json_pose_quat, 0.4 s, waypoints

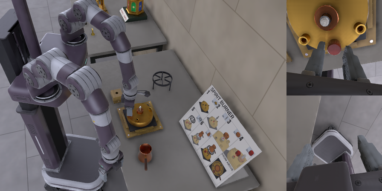R 381 -381 138, 0 0 -100, -55 -84 0, 86. L 392 -3 96, 0 0 -100, 6 -100 0, 35. Base. Camera 546 -894 1222, -7 67 -74, 99 15 5
{"right": {"position": [0.381, -0.381, 0.138], "rotation": [0.001, 0.959, -0.285, 0.000], "gripper": 0.086}, "left": {"position": [0.392, -0.003, 0.096], "rotation": [0.002, -1.000, -0.031, -0.001], "gripper": 0.035}, "base": [0.000, 0.000, 0.000]}

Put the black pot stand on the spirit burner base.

{"right": {"rotation": [0.002, 0.959, -0.285, 0.001]}, "left": {"position": [0.415, 0.059, 0.153], "rotation": [0.002, -0.996, -0.093, 0.002]}}
